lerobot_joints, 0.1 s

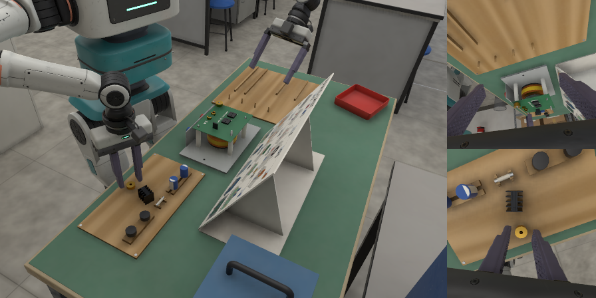R joints 105 57 -120 117 -91 71 -108, 395 -261 35, 0 0 -100, -24 -97 0, 36. L joints 86 85 -92 104 127 -73 102, 389 306 127, 2 -64 -77, 100 3 0, 128. Torso joints 388. Base. Camera 973 -582 686, -49 58 -65, 73 68 5
{"right_j1.pos": 104.7, "right_j2.pos": 56.9, "right_j3.pos": -120.2, "right_j4.pos": 117.4, "right_j5.pos": -91.1, "right_j6.pos": 70.7, "right_j7.pos": -107.5, "right_grip.pos": 28, "left_j1.pos": 86.3, "left_j2.pos": 85.5, "left_j3.pos": -91.7, "left_j4.pos": 104.1, "left_j5.pos": 127.4, "left_j6.pos": -73.0, "left_j7.pos": 102.5, "left_grip.pos": 100, "t1.pos": 388.4, "forward.pos": 0.0, "left.pos": 0.0, "turn_left.pos": 0.0}

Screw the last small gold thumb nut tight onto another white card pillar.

{"right_j1.pos": 102.7, "right_j2.pos": 56.5, "right_j3.pos": -120.7, "right_j4.pos": 116.8, "right_j5.pos": -92.9, "right_j6.pos": 69.0, "right_j7.pos": -107.0, "right_grip.pos": 28, "left_j1.pos": 86.3, "left_j2.pos": 85.4, "left_j3.pos": -91.7, "left_j4.pos": 104.0, "left_j5.pos": 127.4, "left_j6.pos": -73.0, "left_j7.pos": 102.5, "left_grip.pos": 100, "t1.pos": 388.4, "forward.pos": -0.1, "left.pos": 0.0, "turn_left.pos": 0.0}
